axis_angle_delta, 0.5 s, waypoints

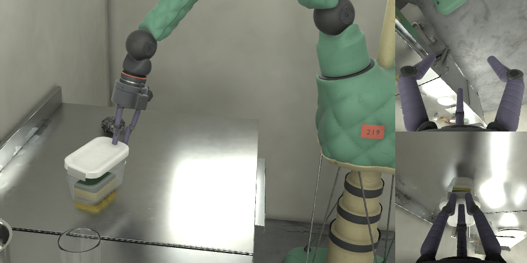R 427 -723 931, 21 -19 -96, -19 95 -23, 20. L 493 -47 1142, 0 0 -100, 0 100 0, 102. Camera 1678 -404 1557, -90 -9 -42, -12 99 4

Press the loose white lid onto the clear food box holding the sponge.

right position: -0.4 0.3 -2.2; rotation: -0.94 0.35 -0.02 0.6; gripper: 1.1
left position: 0.0 0.0 0.0; rotation: -0.76 -0.59 -0.26 0.1
